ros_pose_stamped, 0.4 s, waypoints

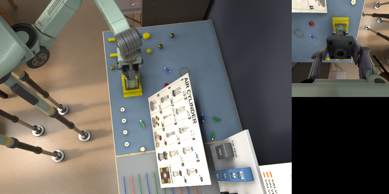R 491 -336 1049, 9 12 -99, -83 56 0, 65. Base. Camera 224 -694 1938, 24 23 -95, 74 -68 2
pose: {position: {x: 0.4909, y: -0.3361, z: 1.0488}, orientation: {x: -0.467, y: 0.881, z: 0.035, w: 0.067}}
gripper: {position: 0.0646}
base: {forward: 0.0000, left: 0.0000, turn_left: 0.000}

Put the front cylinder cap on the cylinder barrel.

pose: {position: {x: 0.4911, y: -0.3354, z: 1.0431}, orientation: {x: -0.462, y: 0.884, z: 0.034, w: 0.067}}
gripper: {position: 0.0496}
base: {forward: 0.0001, left: -0.0002, turn_left: 0.000}
